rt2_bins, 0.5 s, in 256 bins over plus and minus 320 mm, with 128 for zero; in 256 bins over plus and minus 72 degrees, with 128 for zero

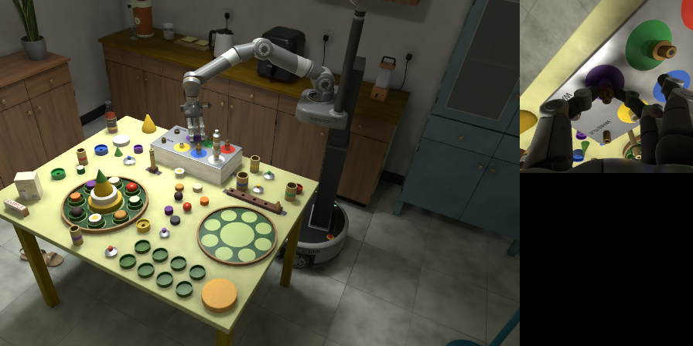R 676 363 998, -3 6 -100, -56 83 6, 23, tips 0 -25 176, 30 95 176, 0 22 178, -30 99 175. Base. Camera -55 2080 2133, 16 -78 -60, -96 -25 8

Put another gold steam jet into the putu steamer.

0 126 128 141 128 128 128 191 128 124 128 128 132 126 128 133 128 128 132 126 128 128 128
